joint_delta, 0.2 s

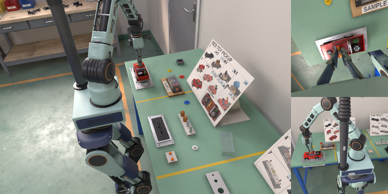R joints -59 36 5 103 -4 41 65, 259 436 109, 0 0 -100, 1 -100 0, 15. Torso joints 384. Base. Camera 107 -812 835, 10 77 -63, 98 -20 -9

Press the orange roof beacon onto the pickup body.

R500500500501499499500507
